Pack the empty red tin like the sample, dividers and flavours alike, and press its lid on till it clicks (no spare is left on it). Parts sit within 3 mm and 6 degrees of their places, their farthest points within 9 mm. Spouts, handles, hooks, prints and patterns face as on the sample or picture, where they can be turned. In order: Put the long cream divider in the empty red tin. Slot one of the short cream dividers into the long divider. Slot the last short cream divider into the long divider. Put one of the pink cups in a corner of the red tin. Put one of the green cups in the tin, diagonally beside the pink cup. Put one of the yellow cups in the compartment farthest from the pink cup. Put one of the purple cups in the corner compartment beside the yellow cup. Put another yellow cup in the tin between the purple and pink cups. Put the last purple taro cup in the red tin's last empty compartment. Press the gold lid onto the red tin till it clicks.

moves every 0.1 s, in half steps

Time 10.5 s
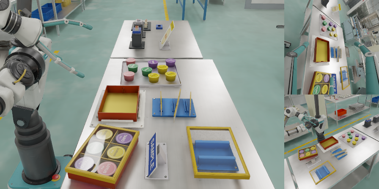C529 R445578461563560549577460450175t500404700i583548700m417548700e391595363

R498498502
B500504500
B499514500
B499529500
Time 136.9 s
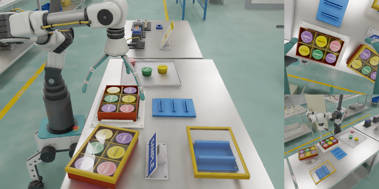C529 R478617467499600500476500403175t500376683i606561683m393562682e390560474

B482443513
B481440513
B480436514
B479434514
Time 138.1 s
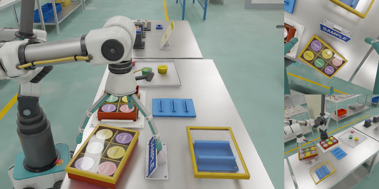C529 R486617404499600500487500401175t500376683i606561683m393562682e398560399

B488463508
B490470507
B493478505
B496486503
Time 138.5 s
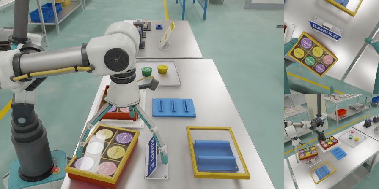C529 R488617391499600500489500401175t500376683i606561683m393562682e400560386

B498493501
hold
hold
hold
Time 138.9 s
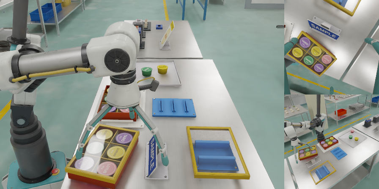C529 R488617390499600500490500401175t500376683i606561683m393562682e400560385

hold
hold
hold
hold
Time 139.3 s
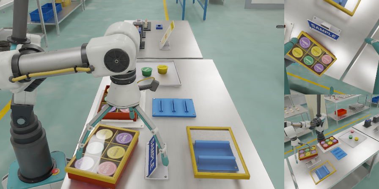C529 R489617390500600500490500401175t500376683i606561683m393562682e400560384

hold
hold
R507498505500502500500
R518498509500504500500
R533498515500512500500
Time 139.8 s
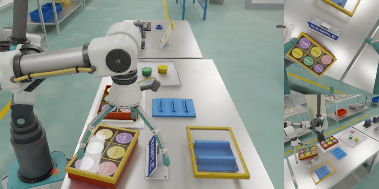C529 R489617390500600500489500401175t500376683i606561683m393562682e402560384

R544498519500520500500
R550496522500532500500
R555496523500540498500
R556498523500546498500
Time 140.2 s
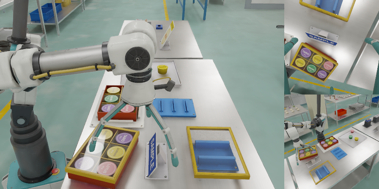C529 R498617393499600500473500404175t500376683i606561683m393562682e410559386

R559498525500546498500
R559496525500548498500
R559498525500548498500
R557496525500548498500
